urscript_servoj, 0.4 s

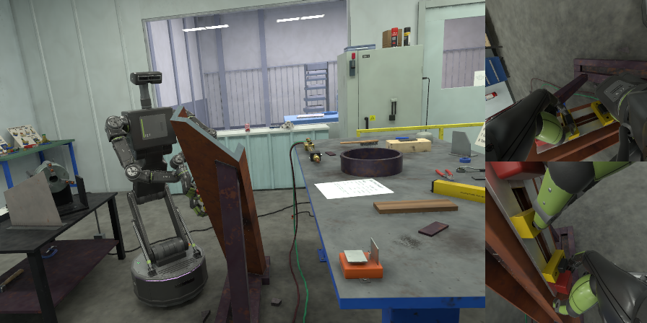R joints 31 -1 -70 68 5 -62 150, 463 118 705, 27 70 -66, 43 -71 -57, 57, tips 15 11 124, 23 83 125, 6 83 125, -10 40 64, -21 39 59. L joints 68 9 -99 80 36 -78 -2, 522 53 822, 35 72 -59, -41 69 60, 7, tips 18 -34 124, 16 -66 125, 6 -45 62, -10 -43 56, -22 -42 51. Torso joints 458. Base. Camera 2089 -696 1382, -81 54 -22, 57 82 -9
servoj([0.5374, -0.0182, -1.2147, 1.1814, 0.0847, -1.0895, 2.6210]) # right
rq_move(103) # right
set_thumb([0.015, 0.011, 0.124]) # right
set_index([0.023, 0.083, 0.125]) # right
set_middle([0.006, 0.083, 0.125]) # right
set_ring([-0.010, 0.040, 0.064]) # right
set_little([-0.021, 0.039, 0.059]) # right
servoj([1.1885, 0.1633, -1.7359, 1.3963, 0.6244, -1.3631, -0.0318]) # left
rq_move(238) # left
set_thumb([0.018, -0.034, 0.124]) # left
set_index([0.016, -0.066, 0.125]) # left
set_middle([0.006, -0.045, 0.062]) # left
set_ring([-0.010, -0.043, 0.056]) # left
set_little([-0.022, -0.042, 0.051]) # left
set_torso([0.458])
set_base([0.000, 0.000, 0.0000])

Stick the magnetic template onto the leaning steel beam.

servoj([0.5414, -0.0230, -1.2146, 1.1693, 0.0683, -1.0812, 2.6234]) # right
rq_move(104) # right
set_thumb([0.014, 0.010, 0.124]) # right
set_ring([-0.010, 0.040, 0.066]) # right
set_little([-0.021, 0.039, 0.060]) # right
servoj([1.1911, 0.1645, -1.7358, 1.3882, 0.6192, -1.3659, -0.0321]) # left
rq_move(255) # left
set_thumb([0.019, -0.064, 0.110]) # left
set_index([0.020, -0.037, 0.113]) # left
set_little([-0.021, -0.041, 0.051]) # left
set_base([0.000, 0.000, 0.0004])
